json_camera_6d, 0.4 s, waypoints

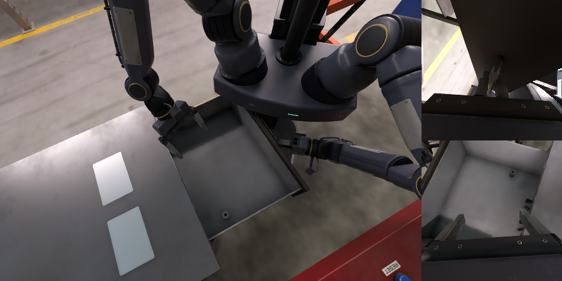R -61 1 616, 48 64 60, -62 73 -28, 110. L 245 6 766, -92 -15 37, -32 -26 -91, 12. Camera 761, -7 -41 -91
{"right": {"position": [-0.061, 0.001, 0.616], "rotation": [0.617, 0.232, -0.752, -0.620, 0.732, -0.283], "gripper": 0.110}, "left": {"position": [0.245, 0.006, 0.766], "rotation": [-0.237, 0.952, -0.192, -0.321, -0.263, -0.910], "gripper": 0.012}}

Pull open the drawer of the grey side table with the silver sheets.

{"right": {"position": [-0.035, 0.044, 0.617], "rotation": [0.549, 0.321, -0.771, -0.714, 0.660, -0.233], "gripper": 0.085}, "left": {"position": [0.247, 0.008, 0.769], "rotation": [-0.242, 0.951, -0.192, -0.325, -0.266, -0.907], "gripper": 0.050}}
